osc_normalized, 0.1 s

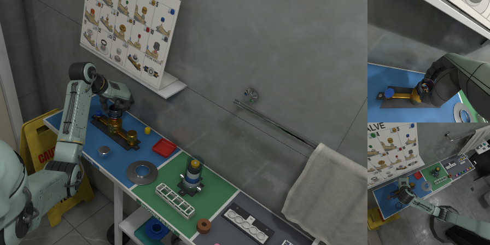R 672 406 129, 8 15 -99, 95 -32 3, 41, tips 19 23 149, 31 82 150, 8 83 150, -13 52 68. Camera 7 -450 988, 61 47 -64, 68 -72 12

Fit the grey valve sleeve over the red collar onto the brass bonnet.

[0.000, 0.003, -0.061, 0.000, 0.000, 0.000, 0.55, 0.000, 0.000, 0.000, 0.000, 0.000, 0.000, 0.000, 0.000, 0.000, 0.000, 0.000, 0.000]
